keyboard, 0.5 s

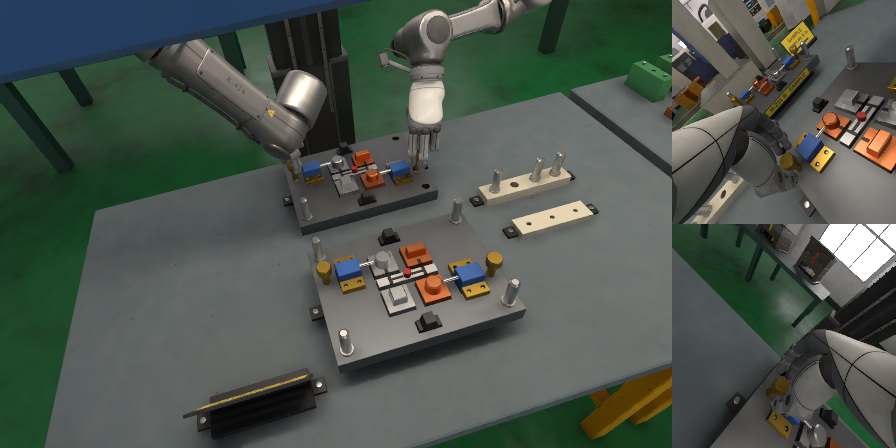R -164 564 702, 1 100 0, -46 0 89, 33, tips 14 26 134, 26 75 135, 7 76 135, -11 43 71. L 111 563 696, -1 100 2, 9 -2 100, 33, tips 15 -26 134, 26 -75 135, 7 -76 135, -11 -44 71. Base. Camera 643, -8 74 67, 99 11 0

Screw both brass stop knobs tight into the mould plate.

R> q43 x1 L> r1 w1 q43
